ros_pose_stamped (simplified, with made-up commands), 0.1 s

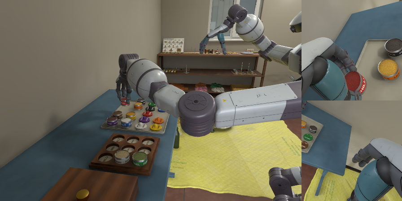R 591 -364 1117, 0 0 -100, 100 0 0, 119, tips 21 -14 152, 30 130 154, 6 130 155. L 994 82 895, 1 0 -100, -84 54 0, 44, tips 21 -26 153, 34 -90 155, 9 -90 154. Base. Camera 439 960 1265, 39 -85 -35, -91 -40 -2
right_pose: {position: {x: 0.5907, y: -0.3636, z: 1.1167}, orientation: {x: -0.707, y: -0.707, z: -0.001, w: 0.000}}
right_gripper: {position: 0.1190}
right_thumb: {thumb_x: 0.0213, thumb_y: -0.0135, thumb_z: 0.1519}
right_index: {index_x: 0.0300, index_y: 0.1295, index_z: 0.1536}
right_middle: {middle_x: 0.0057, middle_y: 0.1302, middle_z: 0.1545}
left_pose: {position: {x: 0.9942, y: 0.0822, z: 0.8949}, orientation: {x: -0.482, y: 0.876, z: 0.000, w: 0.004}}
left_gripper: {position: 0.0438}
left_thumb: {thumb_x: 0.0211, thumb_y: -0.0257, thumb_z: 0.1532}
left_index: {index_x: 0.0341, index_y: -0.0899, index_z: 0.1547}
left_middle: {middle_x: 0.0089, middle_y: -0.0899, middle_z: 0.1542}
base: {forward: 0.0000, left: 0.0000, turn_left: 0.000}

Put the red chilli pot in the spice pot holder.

right_pose: {position: {x: 0.5907, y: -0.3635, z: 1.1171}, orientation: {x: -0.707, y: -0.707, z: 0.000, w: 0.000}}
left_pose: {position: {x: 0.9727, y: 0.1411, z: 0.8948}, orientation: {x: -0.481, y: 0.876, z: 0.002, w: -0.001}}
left_gripper: {position: 0.0288}
left_thumb: {thumb_x: 0.0223, thumb_y: -0.0428, thumb_z: 0.1498}
left_index: {index_x: 0.0329, index_y: -0.0800, index_z: 0.1529}
left_middle: {middle_x: 0.0082, middle_y: -0.0822, middle_z: 0.1523}
